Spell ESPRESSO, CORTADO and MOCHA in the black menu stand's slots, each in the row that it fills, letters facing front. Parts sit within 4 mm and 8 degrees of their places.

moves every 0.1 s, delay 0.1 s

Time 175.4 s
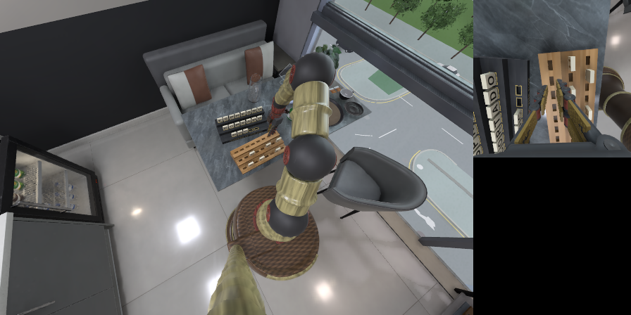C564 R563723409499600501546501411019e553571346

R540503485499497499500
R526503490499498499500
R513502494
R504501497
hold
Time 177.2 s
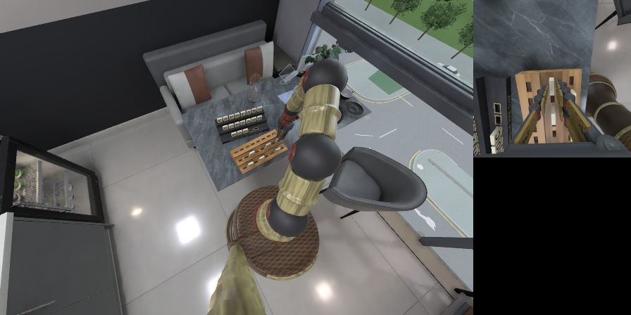C564 R574733405500600499549499413019e561578349

R500509498
R499502499
hold
hold
hold
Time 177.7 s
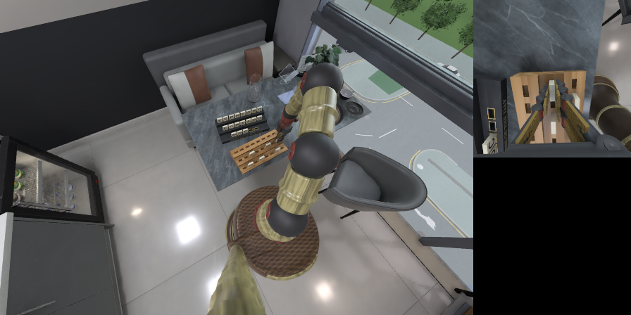C564 R574737405500600500550500413012e561580350

hold
R500498499500500500497
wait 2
R500496499
R499493499
R499486499500501500500
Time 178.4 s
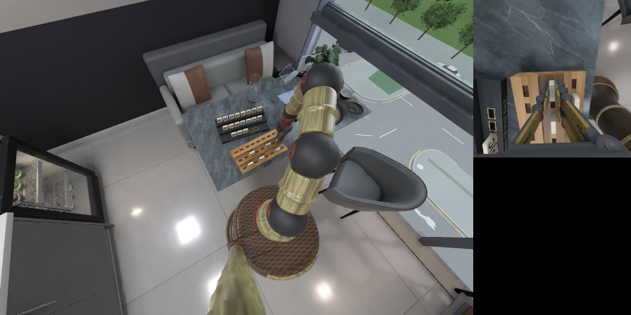C564 R575736405500600500550500413011e561579349

R498480499500504500500
R494473502500515500500
R489472505500527500500
R481476509500541500500
R474484511500550500500
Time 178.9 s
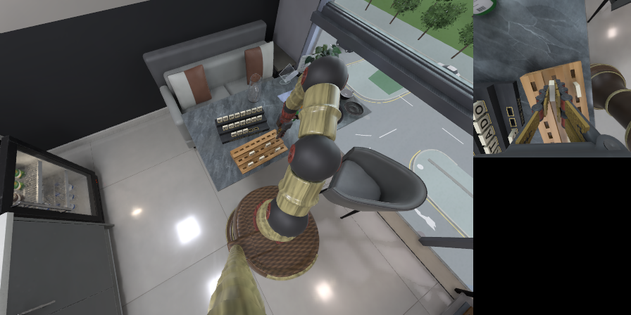C564 R570725407500600500516500401011e557571346

R470491514500555500500
R470495514500556501500
R470498514500557501500
R470498514500557500500
R470499513500557500500
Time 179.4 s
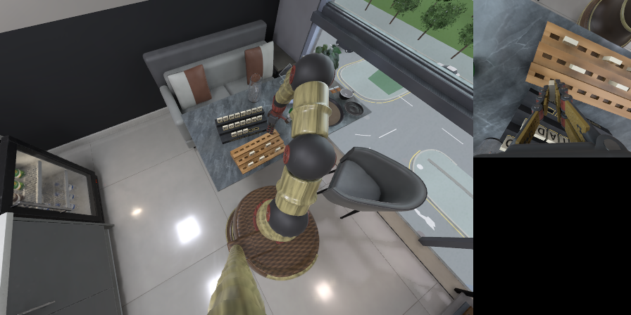C564 R555723414500600500426500433011e548572349

R470498514501556500500
R469498514501556500500
R469498514500556501500
R470499515500557501500
R470501514500557500500
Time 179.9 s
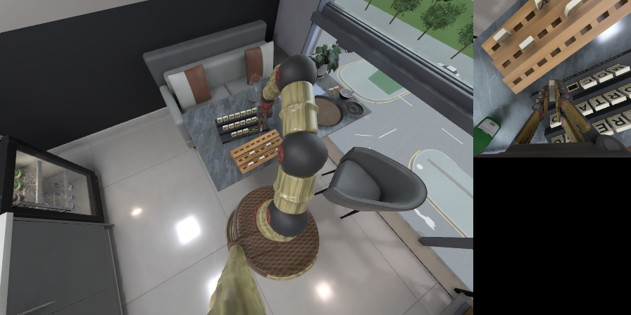C564 R540723422500600500404500527011e540576352

R470504513501556500500
R472506512501555500500
R478508510501547501500
R485509507501537501500
R493509502500522501500
